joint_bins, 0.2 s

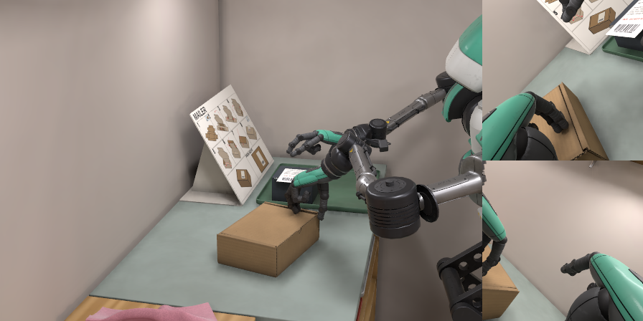R joints 57 92 -65 138 -27 -25 108, 511 -203 154, 65 28 -71, 65 27 71, 96, tips 15 -12 123, 23 101 126, 7 107 125, -10 40 66, -22 39 60. L joints 89 30 -84 114 41 -74 66, 503 -45 86, 9 -4 -100, -92 37 -10, 49, tips 13 -8 125, 20 -72 126, 6 -72 126, -10 -40 63, -21 -39 57. Torso joints 178. Base. Camera 455 1573 736, 12 -94 -31, -99 -13 -1

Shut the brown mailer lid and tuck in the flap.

128 128 128 128 128 128 128 255 128 128 128 128 128 128 128 128 128 128 128 128 128 128 128 128 128 128 128 128 128 128 121 128 128 128 129 129 127 128 128 127 128 128 128 128 128 128 128 128 128 128
